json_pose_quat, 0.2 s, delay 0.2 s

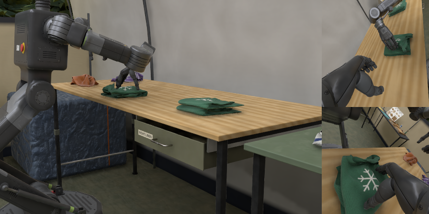R 446 -9 821, 0 0 -100, -58 82 0, 96, tips 15 -12 123, 21 105 125, 4 106 125, -13 107 122, -28 104 102. L 403 258 968, 0 -1 -100, -67 74 0, 60, tips 15 -10 124, 21 -84 126, 4 -84 125, -12 -84 121, -27 -87 109. Base. Camera -466 -1696 1062, 54 82 -18, 83 -55 0
{"right": {"position": [0.446, -0.009, 0.821], "rotation": [0.003, 0.302, -0.953, 0.001], "gripper": 0.096, "thumb": [0.015, -0.012, 0.123], "index": [0.021, 0.105, 0.125], "middle": [0.004, 0.106, 0.125], "ring": [-0.013, 0.107, 0.122], "little": [-0.028, 0.104, 0.102]}, "left": {"position": [0.403, 0.258, 0.968], "rotation": [0.004, 0.361, -0.933, 0.003], "gripper": 0.060, "thumb": [0.015, -0.010, 0.124], "index": [0.021, -0.084, 0.126], "middle": [0.004, -0.084, 0.125], "ring": [-0.012, -0.084, 0.121], "little": [-0.027, -0.087, 0.109]}, "base": [0.000, 0.000, 0.000]}

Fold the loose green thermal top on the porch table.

{"right": {"position": [0.446, -0.009, 0.815], "index": [0.021, 0.106, 0.124], "middle": [0.004, 0.106, 0.126], "little": [-0.028, 0.105, 0.102]}, "left": {"index": [0.021, -0.085, 0.126]}}
